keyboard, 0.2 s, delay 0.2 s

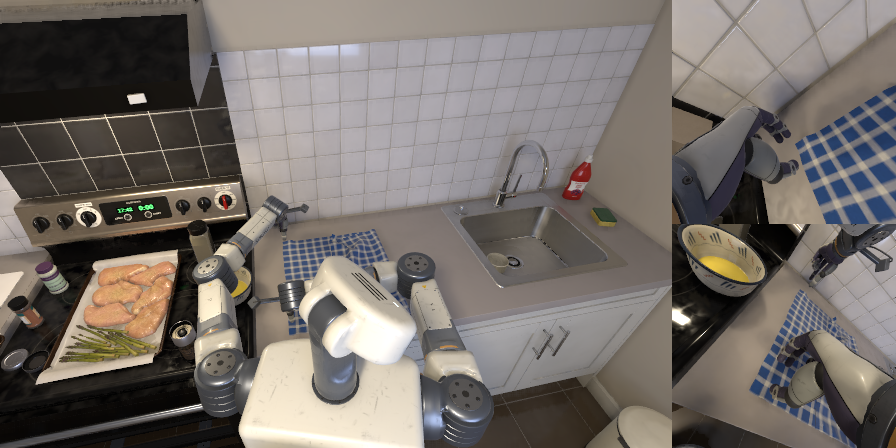R -156 890 685, 0 100 0, -17 0 99, 36, tips 15 21 124, 24 72 125, 6 72 125, -10 40 66, -21 39 60. L -224 890 1068, 0 100 0, 18 0 -98, 36, tips 15 -22 125, 24 -72 126, 6 -72 125, -10 -40 67, -22 -40 59. Base. Camera 1878, -1 62 78, 100 2 0

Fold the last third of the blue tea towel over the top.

R> a1 f16 L> a1 f16
